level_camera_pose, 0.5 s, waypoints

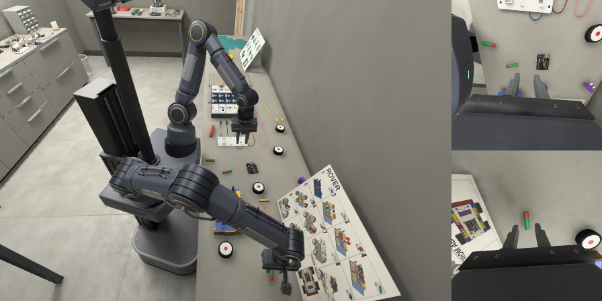R 202 794 210, 0 100 0, -100 0 5, 34. L 104 661 719, 0 100 0, 100 0 3, 30. Base. Camera 853, 3 71 70, 100 -4 0
R550699303500600500400500505034 L526665430500600500600500503030 B500500500

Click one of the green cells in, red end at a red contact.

R550709302500600500400500505034 L526665430500600499600500503030
